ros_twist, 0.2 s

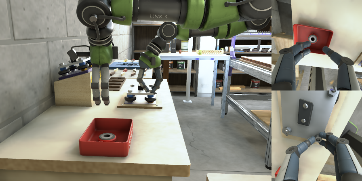R 549 8 68, -1 0 -100, -80 -60 1, 7, tips 0 -11 145, 12 14 146, -12 11 146. L 562 367 125, 0 0 -100, 38 -93 0, 32, tips 0 25 145, 12 -25 146, -12 -25 147. Base. Camera 259 896 291, 36 -90 -24, -93 -37 0

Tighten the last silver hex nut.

right_twist: {linear: {x: 0.001, y: 0.002, z: 0.000}, angular: {x: 0.00, y: 0.00, z: 0.00}}
right_gripper: {position: 0.000}
right_thumb: {thumb_x: 0.000, thumb_y: 0.000, thumb_z: 0.000}
right_index: {index_x: 0.000, index_y: 0.000, index_z: 0.000}
right_middle: {middle_x: 0.000, middle_y: 0.000, middle_z: 0.000}
left_twist: {linear: {x: 0.000, y: 0.000, z: 0.000}, angular: {x: 0.00, y: 0.00, z: 0.00}}
left_gripper: {position: 0.032}
left_thumb: {thumb_x: 0.000, thumb_y: 0.000, thumb_z: 0.000}
left_index: {index_x: 0.000, index_y: 0.000, index_z: 0.000}
left_middle: {middle_x: 0.000, middle_y: 0.000, middle_z: 0.000}
cmd_vel: {linear: {x: 0.000, y: 0.000}, angular: {z: 0.00}}
